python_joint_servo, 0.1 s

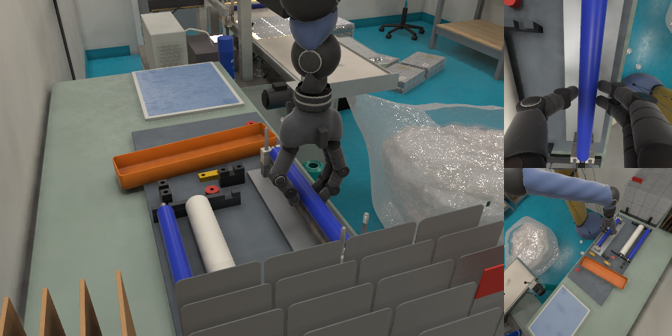R joints 95 67 -123 111 -62 -9 -40, 604 -498 948, 0 0 -100, -99 17 0, 30, tips 0 -28 176, 15 25 177, -15 25 178. Torso joints 905. Base. Camera 1008 55 1442, -39 -74 -54, -88 47 -2
arm.servo_j([1.652, 1.175, -2.145, 1.932, -1.088, -0.149, -0.692])
arm.gripper.move(0.030)
arm.move_thumb(0.000, -0.028, 0.176)
arm.move_index(0.015, 0.025, 0.177)
arm.move_middle(-0.015, 0.025, 0.178)
torso.move(0.905)
base.move(0.000, 0.000, 0.000)

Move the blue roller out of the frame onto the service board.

arm.gripper.move(0.011)
arm.move_thumb(0.000, -0.010, 0.170)
arm.move_index(0.015, 0.012, 0.174)
arm.move_middle(-0.015, 0.011, 0.173)
